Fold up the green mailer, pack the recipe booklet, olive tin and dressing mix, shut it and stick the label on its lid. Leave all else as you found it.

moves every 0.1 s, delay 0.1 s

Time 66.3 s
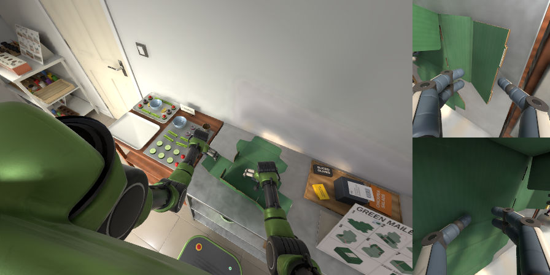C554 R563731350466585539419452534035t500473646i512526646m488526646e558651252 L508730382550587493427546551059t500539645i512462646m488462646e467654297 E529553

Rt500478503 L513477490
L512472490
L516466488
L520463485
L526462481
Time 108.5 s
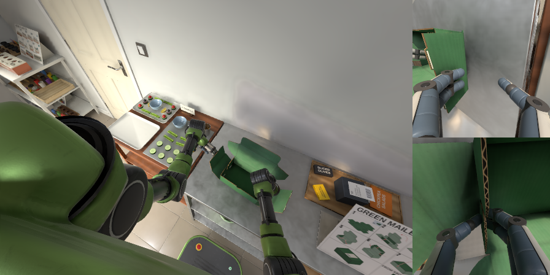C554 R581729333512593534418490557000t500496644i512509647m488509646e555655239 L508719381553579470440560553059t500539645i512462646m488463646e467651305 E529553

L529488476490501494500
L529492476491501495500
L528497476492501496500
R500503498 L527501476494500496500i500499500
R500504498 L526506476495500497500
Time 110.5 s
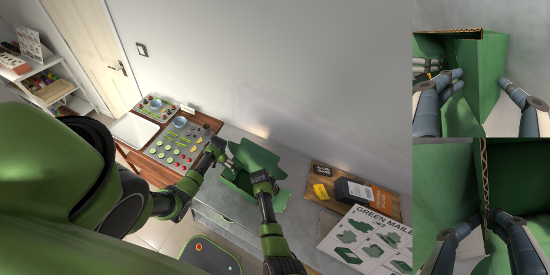C554 R581729333512593535418489557000t500496643i512509646m488508645e555655240 L533725360554581475440557556059t500537645i512460647m488463646e471655291 E529553

R500506498 L503510497515496513500t500495500m500505500
R500505498 L503512497517495514500t500499500i500501500m500501500
R501505498 L503512497518495514500t500495500i500505500m500504500
R501504498 L502512498518495513500t500495499i500506500m500505499
R501503499 L500510499516496511500
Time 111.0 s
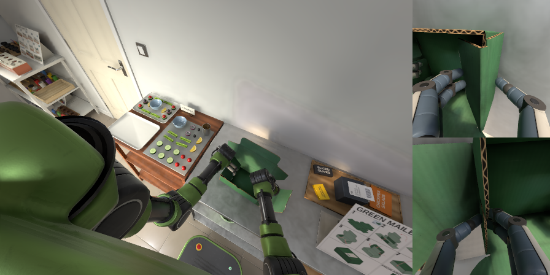C554 R580729333512593534418490557000t500496644i512509647m488509646e555655240 L533729360539592498429531563050t500532645i512463646m488467646e471656285 E529553

L499509500513497508500t500495499i500505500m500505500
R500502499 L498506501509498505500t500495500i500505500m500504500
R500501499 L498504502t500495500i500505500m500505500
R501501500 L497501502501500500500t500494499i500506499m500506499
R501500500 L497500502500501498500t500494499i500507499m500507499
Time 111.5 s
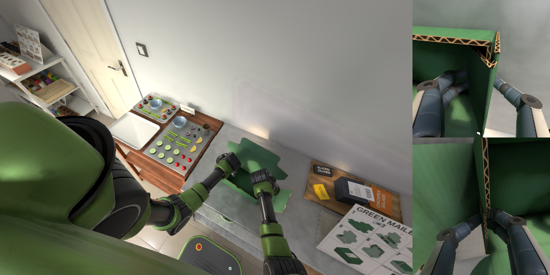C554 R580729333512593534418490556000t500496644i512509647m488509646e555655239 L532732361532594510425518564038t500525644i512468646m488472646e471657282 E529553

L496499501499501496500t500493499i500508499m500508499
L496498501498501494500t500493499i500507499m500508499
Rt500526484i500475486 L496498501497502492500t500492498i500507499m500508499
L495498502497503491500t500492498i500508499m500509498
L495499501496503490500t500491497i500509498m500511497
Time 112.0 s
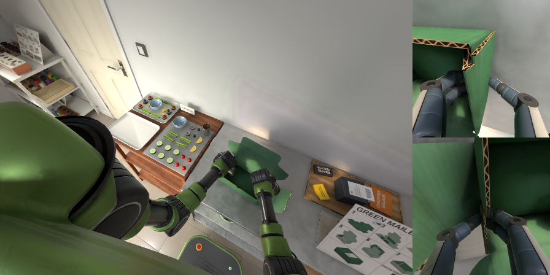C554 R580729333512593534418490556000t500495644i512509646m488509646e555655239 L531732361541591506429528565027t500519643i512473646m488476646e468657281 E529553

L495499501497503490500t500491498i500510498m500512497
L496499501497503491500t500491497i500511497m500513496
L496499501498503492500t500491497i500512497m500514496
L497499501498503492500t500491497i500513497m500514496
L497499501498503492500t500490497m500515495
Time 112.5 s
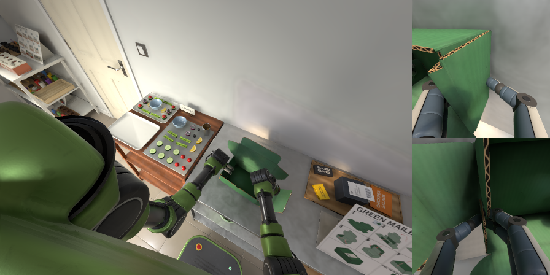C554 R580729333512593534418490556000t500495644i512509646m488509646e555655239 L530732362551586501435537566022t500516642i512476646m488479646e466658280 E529553

L498499500498502494500t500490497i500513496m500515495
L498499500t500489497i500514495m500516494
Lt500489497i500515495m500517494
Lt500489497i500515495m500518494
Lt500488496i500516495m500518493
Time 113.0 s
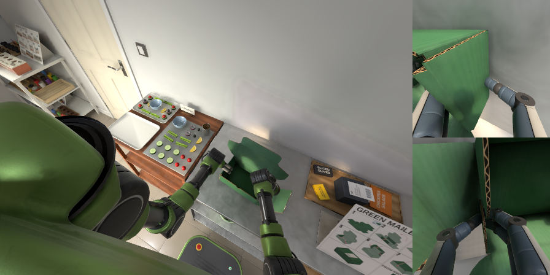C554 R580729333512593534418490556000t500495644i512509646m488509646e555655239 L530732362555584499438541567017t500514642i512478646m488480647e465658280 E529553

hold
Lt500487495i500515494m500518492
hold
L500498499t500491497i500510497m500513495
L502498497499500500500t500498499i500502499m500503499
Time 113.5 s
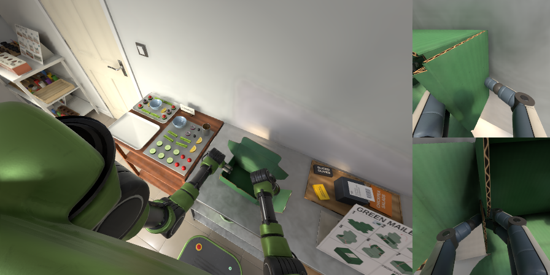C554 R581729333512593534418490556000t500495644i512509646m488509646e555655239 L530732362554584499438541567016t500514642i512479646m488481647e465658280 E529553

L503497496499500502500t500501500i500499500m500499500
L504496495499499503500t500502500i500497500m500497500
L505497496500499504500t500503500i500497500m500497500
L505498496502498506500t500504501i500496500m500495500
L506500496503497510500t500507501i500497499m500495499
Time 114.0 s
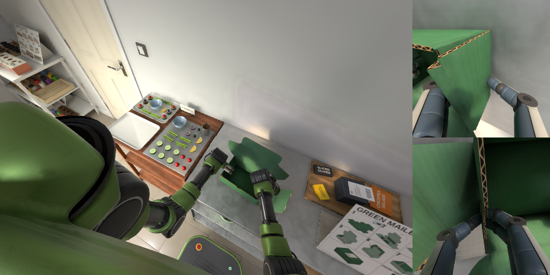C554 R581729333512593534418490557000t500495644i512509646m488509646e555655239 L531731361550587500435538566028t500520643i512474647m488477647e466658280 E529553

L505502496505496514500t500507502i500497500
L505503496507495517500t500507502m500499500
L505504497509494519500t500505502i500498500
L505503498509494517500t500498500i500502500m500503500
L503502499506496512500t500492498i500506499m500505499
